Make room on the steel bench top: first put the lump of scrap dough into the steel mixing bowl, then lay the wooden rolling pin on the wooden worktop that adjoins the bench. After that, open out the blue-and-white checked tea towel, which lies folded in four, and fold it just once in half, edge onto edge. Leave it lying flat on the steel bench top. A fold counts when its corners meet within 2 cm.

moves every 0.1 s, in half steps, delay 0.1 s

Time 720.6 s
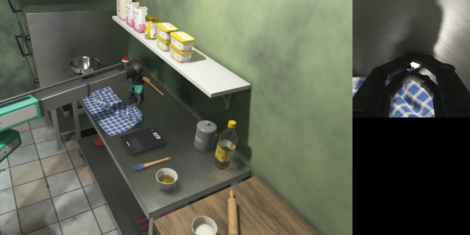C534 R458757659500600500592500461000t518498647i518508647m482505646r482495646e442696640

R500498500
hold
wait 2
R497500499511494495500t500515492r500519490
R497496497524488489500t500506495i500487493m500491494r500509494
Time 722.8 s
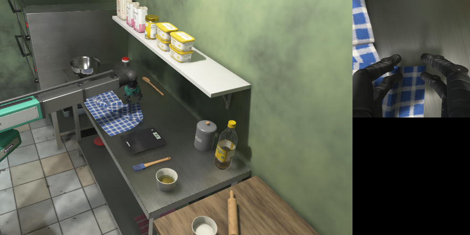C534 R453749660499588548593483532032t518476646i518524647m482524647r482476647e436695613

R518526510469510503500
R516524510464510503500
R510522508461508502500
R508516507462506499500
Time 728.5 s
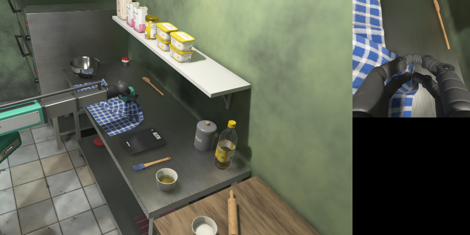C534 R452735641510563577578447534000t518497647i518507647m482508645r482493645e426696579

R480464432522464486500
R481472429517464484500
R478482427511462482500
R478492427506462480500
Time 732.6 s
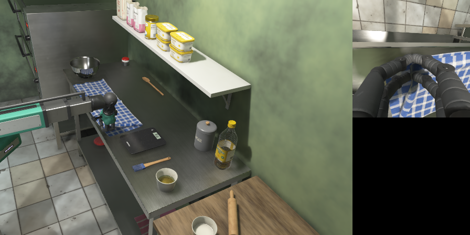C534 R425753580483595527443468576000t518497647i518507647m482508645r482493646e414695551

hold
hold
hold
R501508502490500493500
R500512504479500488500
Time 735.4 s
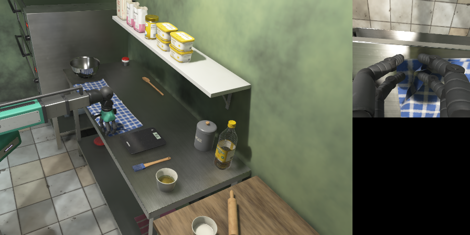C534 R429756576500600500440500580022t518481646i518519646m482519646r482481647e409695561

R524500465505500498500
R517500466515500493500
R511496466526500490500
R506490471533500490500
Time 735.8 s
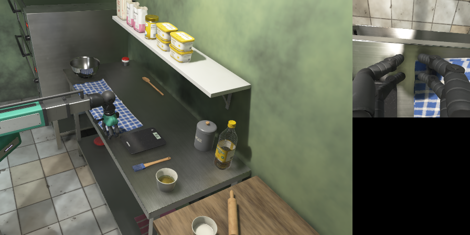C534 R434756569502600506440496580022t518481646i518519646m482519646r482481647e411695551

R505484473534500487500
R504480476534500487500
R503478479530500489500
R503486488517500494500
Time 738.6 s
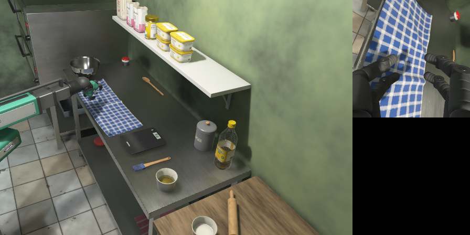C534 R393733648502563577556435552044t518470646i518530647m482530646r482470647e377694581

R453500590500522533500
R461500573499518527500
R473500552498514521500
R486498526
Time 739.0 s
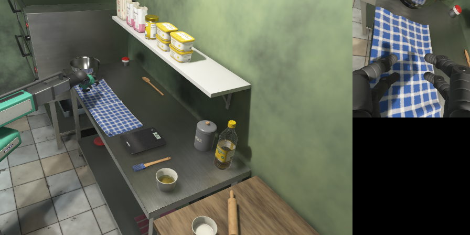C534 R383734668499564577578452540044t518470646i518530647m482530646r482470647e370695599

R494498507500502504500
R499498498501500502500
hold
R503504501499500498500
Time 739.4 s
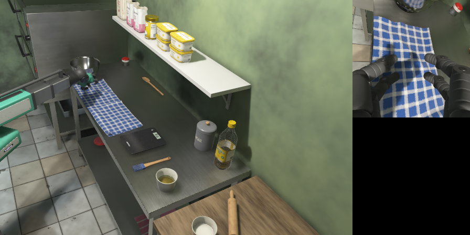C534 R381734671498564577581456538044t518470646i518530647m482530646r482470647e369694602

R504518509489502500500
R504536518477502502500
R505550526466502502500
R508554532460504503500
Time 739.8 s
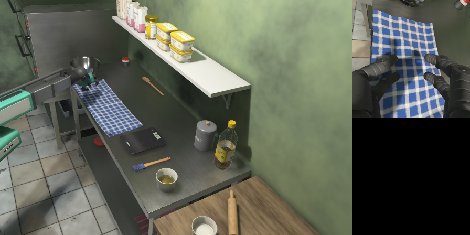C534 R381738673499571571582460541044t518470646i518530647m482530646r482470647e370694607

R509554533456506505500
R510548531455506503500
R507540525456504500500
R504532523454504501500
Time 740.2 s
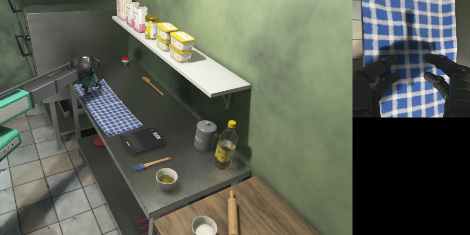C534 R383750679499589545584477548044t518470646i518530647m482530646r482470647e373695629

R502526519454502501500
R502516514458502499500
R501508508464502499500
R501504506473500499500
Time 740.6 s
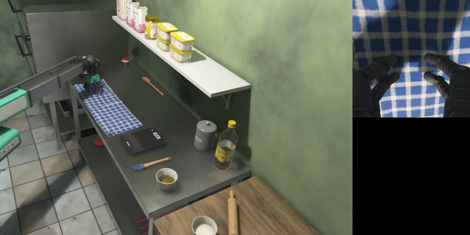C534 R384756682500599513586494551044t518470646i518530647m482530646r482470647e374695651

R500502504487500499500
R499500503
hold
hold
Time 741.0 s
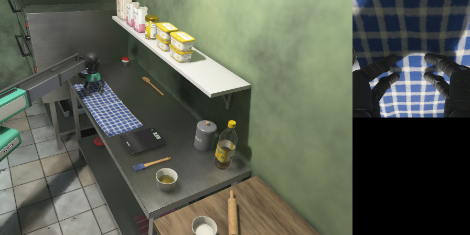C534 R384756683501600500586499551044t518470646i518530647m482530646r482470647e374695660

hold
R500504500
R500508500
R500508500
hold
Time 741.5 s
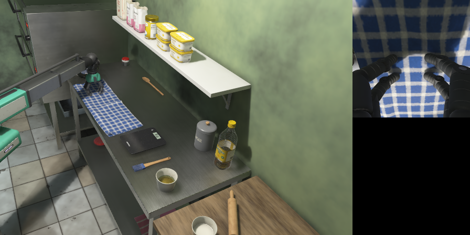C534 R384757683500600500586499552044t518470646i518530647m482530646r482470647e374696659

hold
hold
Rr500499500
hold
R502502499
Rm500500501r500499501
hold
R501502502t501500501r500498501
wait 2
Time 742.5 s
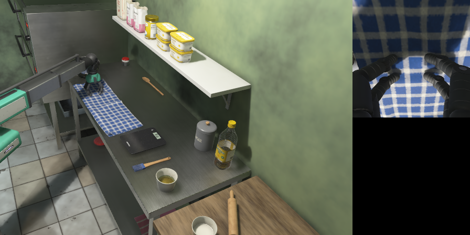C534 R384757683501600500586499552044t519470647i518530646m482530647r482470646e374696660

R507502506i500500501
R514502511500498500500t500499500
R517504514r500499501
R518504516500498500500
R521502517500496500500t500501500i500503501
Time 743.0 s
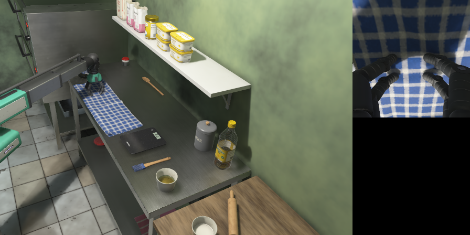C534 R386757684500600500585500552043t519469647i518528647m482528646r482468647e376696661

R518502516m500503501r500501501
R511502510i500504501m500504501
Ri500505501r500502501
Rm500504501
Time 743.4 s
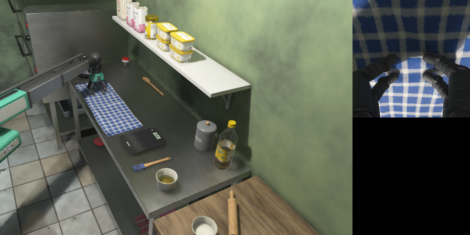C534 R389757686500600499584500554042t519469647i518528647m482528647r482468647e379696664

Rt500501500i500505501m500505501r500502500
Rr500502500
R504500505r500503500
R503492503t500501499e502490499
R501488502i500504500e502486499
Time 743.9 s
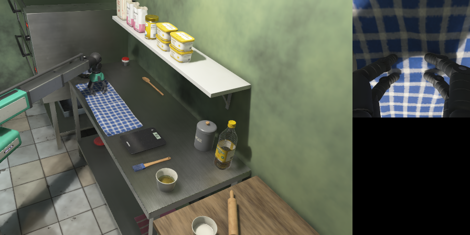C534 R389757686500600500584500554045t519470647i518531647m482531647r482471647e379696664

R498490501i500501500m500501500r500499500e500490500
Rt500499500i500498499m500498499
R501500502
Ri500497500
Rm500499500
Ri500499500
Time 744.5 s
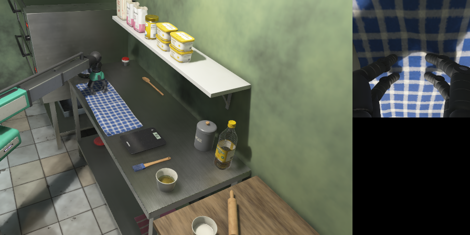C534 R389756687500600500584500554045t519470646i518531647m482531647r482470647e379694664

R499498498509500500500
R497498497520500500500
R495494494529500500500
R493490494536502501500
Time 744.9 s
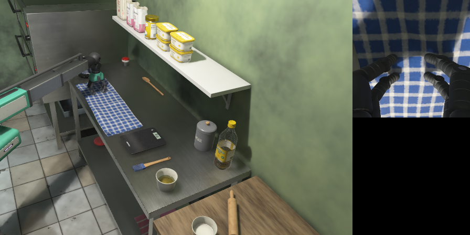C534 R389755687500600510584494554044t519470646i518530647m482530647r482470647e379694660

R491482495540502502500
R487474495541500503500
R471470498540500506500
R453464499538500511500
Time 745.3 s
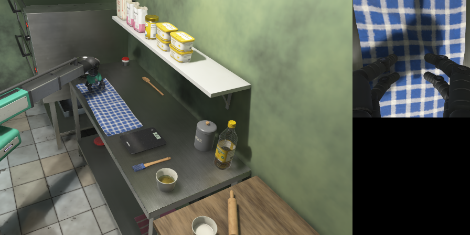C534 R386751687498592539585481549044t519470646i518530647m482530647r482470647e377694642

R439460501537500514500
R435458503537498514500
R444462503530498513500
R459468501522500510500
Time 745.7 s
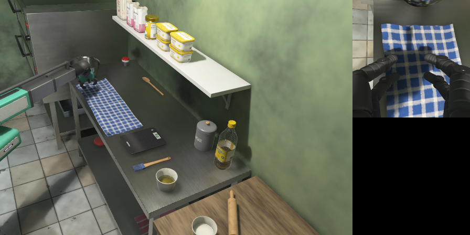C534 R372742688489577563587476544044t519470646i518530647m482530647r482470647e369694628

R477480502513500505500
R489492500
hold
hold
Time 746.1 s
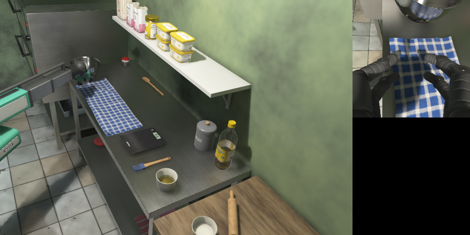C534 R368738688487571569588476542044t519470646i518530647m482530647r482470647e365694623

R485496482504498494500t500497501i500503500m500503500r500497500
R468492464509496487500t500489501i500511500m500511500r500489500
R453484449511496482500t500481500i500519500m500519500r500481500
R447482441514496478500t500476500i500525500m500524500r500475500
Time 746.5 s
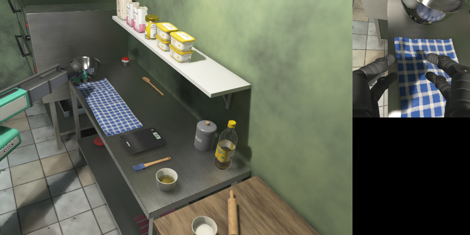C534 R363737683490569572585468542058t519463647i518536647m482537647r482464647e361694618

R440480435515494476500
R439478433515496476500r500490499
R442476436515496476500
R444476440514496478500
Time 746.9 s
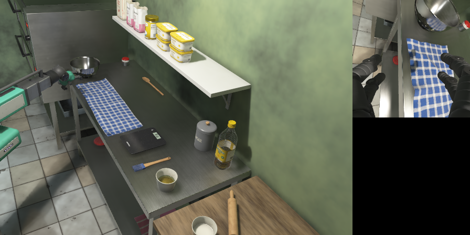C534 R350732669500561579576448540099t519442647i518557647m482557647r482443647e344694599

R454480451511496482500
R466486465509498485500
R483492481
hold
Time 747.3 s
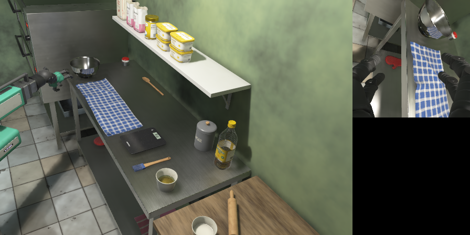C534 R341727659506554584567436537100t519442647i518558647m482557647r482442647e331694584

R501500502500500500500
hold
hold
hold
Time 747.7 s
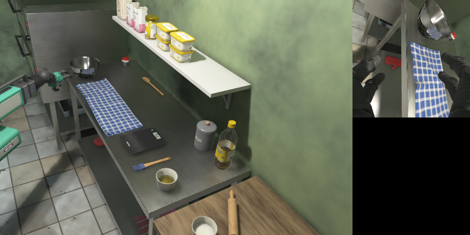C534 R341727659506554584567436537100t519442647i518558647m482557647r482442647e330694583

hold
hold
hold
hold
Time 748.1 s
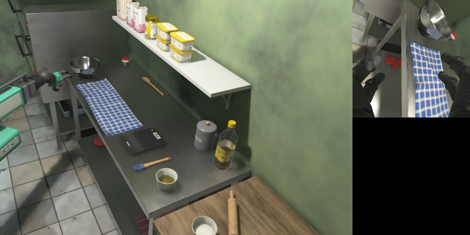C534 R341727659506554584567436537100t519442647i518558647m482557647r482442647e330694583

hold
hold
hold
hold
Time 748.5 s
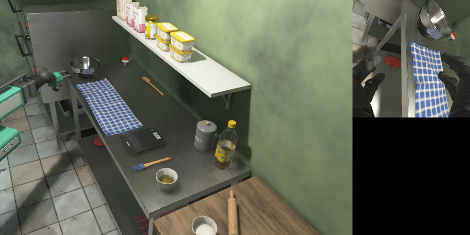C534 R341727659506554584567436537100t519442647i518558647m482557647r482442647e330694583

done
